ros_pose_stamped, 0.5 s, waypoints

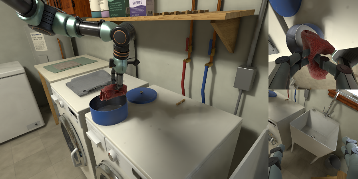R 640 -264 328, 44 72 -53, 89 -29 35, 126, tips 0 -75 146, 12 74 147, -12 74 147. L 308 528 205, -26 22 -94, 35 -89 -30, 7, tips 0 10 144, 12 -13 146, -12 -15 146. Camera 466 -114 492, -11 90 -43, 99 10 -6
right_pose: {position: {x: 0.6400, y: -0.2639, z: 0.3280}, orientation: {x: -0.656, y: -0.581, z: -0.461, w: 0.140}}
right_gripper: {position: 0.1261}
right_thumb: {thumb_x: 0.0000, thumb_y: -0.0749, thumb_z: 0.1456}
right_index: {index_x: 0.0115, index_y: 0.0736, index_z: 0.1467}
right_middle: {middle_x: -0.0115, middle_y: 0.0736, middle_z: 0.1467}
left_pose: {position: {x: 0.3079, y: 0.5280, z: 0.2046}, orientation: {x: -0.966, y: -0.194, z: 0.105, w: 0.136}}
left_gripper: {position: 0.0071}
left_thumb: {thumb_x: 0.0000, thumb_y: 0.0101, thumb_z: 0.1438}
left_index: {index_x: 0.0115, index_y: -0.0128, index_z: 0.1462}
left_middle: {middle_x: -0.0115, middle_y: -0.0154, middle_z: 0.1457}

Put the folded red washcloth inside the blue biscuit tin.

right_pose: {position: {x: 0.6399, y: -0.2634, z: 0.3281}, orientation: {x: -0.656, y: -0.581, z: -0.462, w: 0.140}}
left_pose: {position: {x: 0.2180, y: 0.6219, z: 0.2015}, orientation: {x: -0.847, y: -0.457, z: 0.193, w: 0.192}}
left_gripper: {position: 0.0000}
left_thumb: {thumb_x: 0.0000, thumb_y: -0.0013, thumb_z: 0.1380}
left_index: {index_x: 0.0115, index_y: -0.0009, index_z: 0.1414}
left_middle: {middle_x: -0.0115, middle_y: -0.0068, middle_z: 0.1423}
